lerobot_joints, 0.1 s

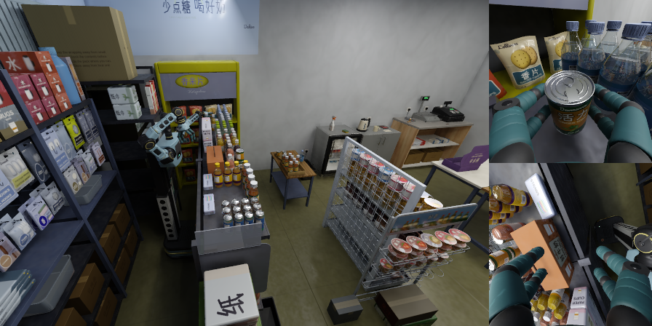R joints 21 142 28 96 -34 112 42, 282 -293 291, 21 -7 -97, -93 28 -22, 74, tips 18 -45 131, 19 45 131, -19 45 131, -19 -45 131. L joints -47 84 77 46 -117 35 -89, 344 940 115, 54 78 -30, 82 -57 -1, 58, tips 18 35 130, 19 -39 131, -19 -36 131, -19 33 131. Torso joints 929. Base. Camera 610 -1763 926, 6 86 -50, 100 -7 0
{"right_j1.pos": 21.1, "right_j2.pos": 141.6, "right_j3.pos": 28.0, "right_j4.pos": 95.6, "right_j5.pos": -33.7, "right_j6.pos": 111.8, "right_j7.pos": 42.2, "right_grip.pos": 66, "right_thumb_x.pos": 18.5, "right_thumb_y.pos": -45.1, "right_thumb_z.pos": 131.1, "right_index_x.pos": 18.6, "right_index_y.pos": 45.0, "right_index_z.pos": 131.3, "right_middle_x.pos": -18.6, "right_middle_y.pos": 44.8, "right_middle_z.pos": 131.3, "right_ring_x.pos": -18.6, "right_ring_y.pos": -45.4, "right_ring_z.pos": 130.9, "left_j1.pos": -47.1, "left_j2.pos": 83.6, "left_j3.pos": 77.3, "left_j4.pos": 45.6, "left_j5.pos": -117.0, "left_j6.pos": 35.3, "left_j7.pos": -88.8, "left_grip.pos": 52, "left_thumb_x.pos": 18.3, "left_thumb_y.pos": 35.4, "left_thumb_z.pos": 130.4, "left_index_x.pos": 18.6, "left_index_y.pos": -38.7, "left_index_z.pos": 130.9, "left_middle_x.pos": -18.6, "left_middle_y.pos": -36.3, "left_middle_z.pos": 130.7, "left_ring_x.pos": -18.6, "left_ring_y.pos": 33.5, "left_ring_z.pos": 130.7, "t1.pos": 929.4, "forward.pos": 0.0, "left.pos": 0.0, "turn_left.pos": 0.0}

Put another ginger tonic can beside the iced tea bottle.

{"right_j1.pos": 21.2, "right_j2.pos": 141.4, "right_j3.pos": 27.9, "right_j4.pos": 95.7, "right_j5.pos": -33.8, "right_j6.pos": 111.8, "right_j7.pos": 42.1, "right_grip.pos": 66, "right_thumb_x.pos": 18.4, "right_thumb_y.pos": -44.9, "right_thumb_z.pos": 131.1, "right_index_x.pos": 18.6, "right_index_y.pos": 45.6, "right_index_z.pos": 131.3, "right_middle_x.pos": -18.6, "right_middle_y.pos": 44.8, "right_middle_z.pos": 131.4, "right_ring_x.pos": -18.6, "right_ring_y.pos": -45.6, "right_ring_z.pos": 131.0, "left_j1.pos": -41.2, "left_j2.pos": 84.8, "left_j3.pos": 86.3, "left_j4.pos": 49.9, "left_j5.pos": -126.7, "left_j6.pos": 45.3, "left_j7.pos": -90.7, "left_grip.pos": 39, "left_thumb_x.pos": 18.3, "left_thumb_y.pos": 7.2, "left_thumb_z.pos": 122.9, "left_index_x.pos": 18.6, "left_index_y.pos": 3.3, "left_index_z.pos": 117.0, "left_middle_x.pos": -18.6, "left_middle_y.pos": 5.4, "left_middle_z.pos": 115.8, "left_ring_x.pos": -18.6, "left_ring_y.pos": -5.4, "left_ring_z.pos": 116.0, "t1.pos": 929.5, "forward.pos": 0.0, "left.pos": 0.0, "turn_left.pos": 0.0}
